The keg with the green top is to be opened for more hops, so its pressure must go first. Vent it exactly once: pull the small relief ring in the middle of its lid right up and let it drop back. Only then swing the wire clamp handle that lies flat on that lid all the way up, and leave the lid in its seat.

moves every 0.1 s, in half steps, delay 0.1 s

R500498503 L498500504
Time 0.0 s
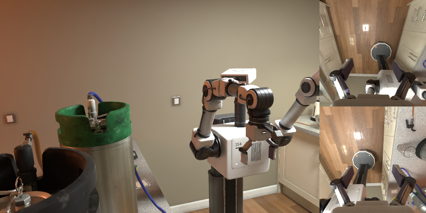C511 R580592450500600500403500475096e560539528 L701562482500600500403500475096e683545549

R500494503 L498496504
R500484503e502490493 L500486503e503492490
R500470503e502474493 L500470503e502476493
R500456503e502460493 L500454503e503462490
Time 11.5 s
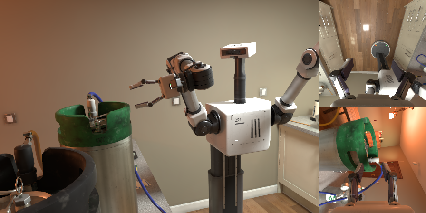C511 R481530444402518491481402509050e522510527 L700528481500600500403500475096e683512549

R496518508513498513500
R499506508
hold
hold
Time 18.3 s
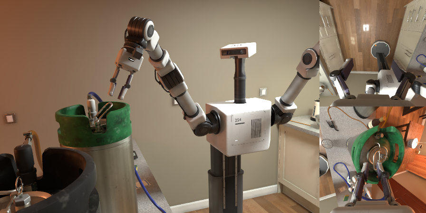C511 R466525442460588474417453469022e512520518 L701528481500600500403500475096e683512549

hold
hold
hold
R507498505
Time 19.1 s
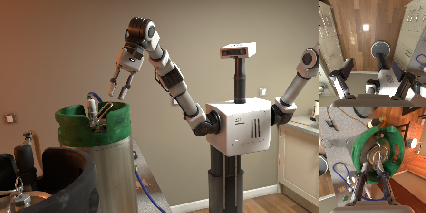C511 R466525442460588474417453469022e511519519 L700528481500600500403500475096e683512549

R488516501499500498500
R483524498
R485526497
R490520497
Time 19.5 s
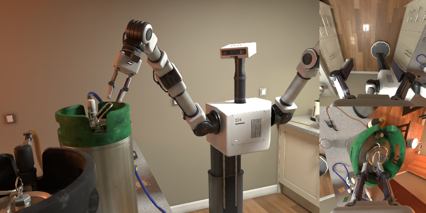C511 R464528442460588474417453469022e509520520 L700528481500600500403500475096e683512549

R497512502
R502504503
hold
R504498505
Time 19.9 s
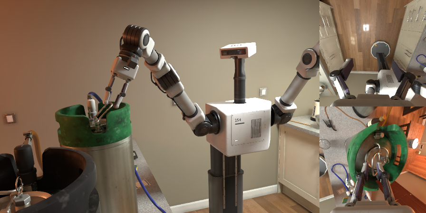C511 R462531441460588474417453469022e507520521 L700528481500600500403500475096e683512549

R502498506500500500478
hold
hold
hold
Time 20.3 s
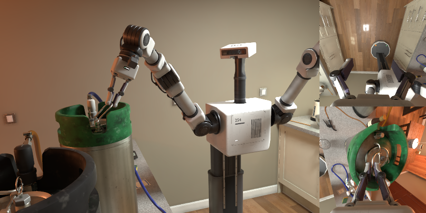C511 R462531441460588474417454469006e507521521 L700528481500600500403500475096e683512549

hold
R498494504498500504500
R493490501498500507500
R485482497496500514500
R476478496495500517500
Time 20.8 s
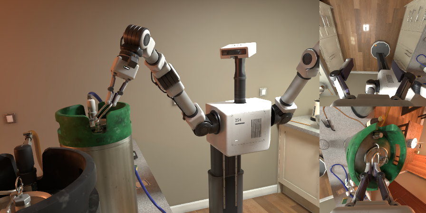C511 R462530440458587473418452470005e508520521 L700528481500600500403500475096e683512549

R468478492492498522500
R461480490490498523500
R457486488490500526500
R453490486490500526500
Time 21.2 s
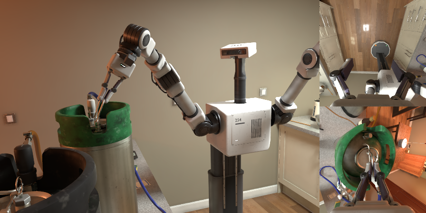C511 R456527438448580470424441472005e507521521 L700528481500600500403500475096e683512549

R457498488491500525500
R463504489491500520500
R474506493493500513500
R482504496
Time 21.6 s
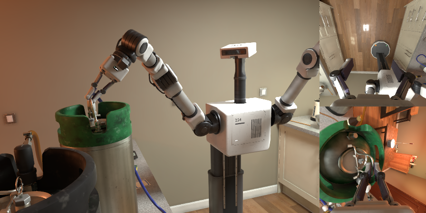C511 R448526436438570466434429475006e504521523 L700528481500600500403500475096e683512549

R490502500500500503500
hold
hold
hold
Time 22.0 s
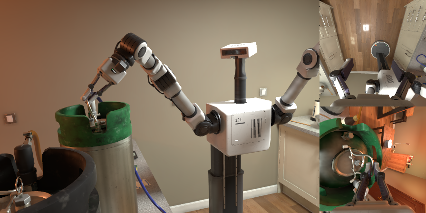C511 R446527435435567464437426476006e503522523 L701528482500600500403500475096e683512549

R497500502500502500520
hold
R502500503
R508496507
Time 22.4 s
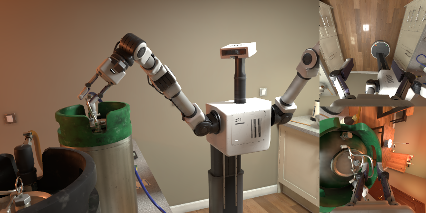C511 R445527434434567465437426477026e503522522 L700528481500600500403500475096e683512549

R517486512
R525476519498500501518 L506500508
R538458526
R550444532500500500540
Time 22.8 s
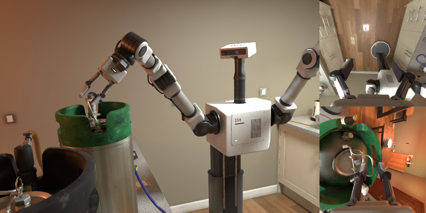C511 R447525435434567465437426477038e504521524 L700528481500600500403500475096e683512549

R560434534500500500536
R561432536500500500540
R553440532
R540452525
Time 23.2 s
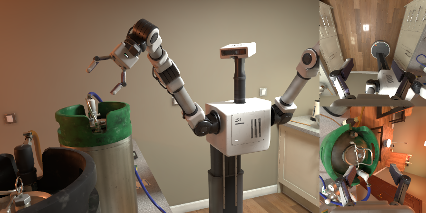C511 R455516440434566465437425477086e509515528 L700528481500600500403500475096e683512549

R521474514
hold
hold
hold
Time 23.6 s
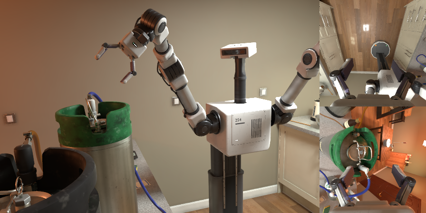C511 R462508443434566465437426477095e513513528 L700528481500600500403500475096e683512549

hold
hold
hold
hold
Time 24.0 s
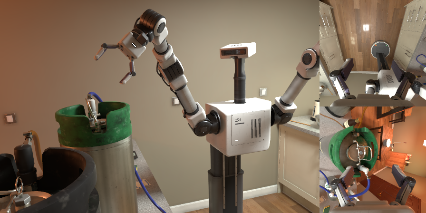C511 R462508443434567465437426477095e513513529 L700528481500600500403500475096e683512549

hold
L501500504
hold
hold
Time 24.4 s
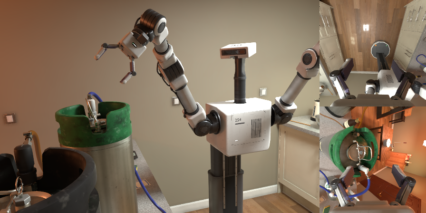C511 R462508443434567465437426477095e513513528 L700528481500600500403500475096e683512549

hold
hold
hold
hold
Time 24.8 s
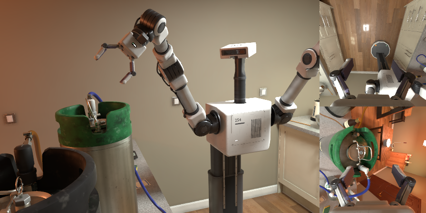C511 R462508443434567465437426477095e513513529 L700528481500600500403500475096e683512549

hold
hold
hold
hold
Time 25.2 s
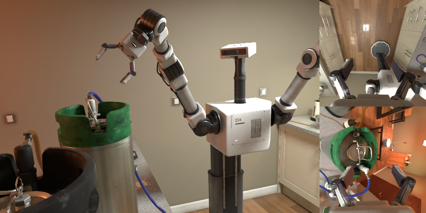C511 R462508443434567465437426477095e513513529 L700528481500600500403500475096e683512549

done
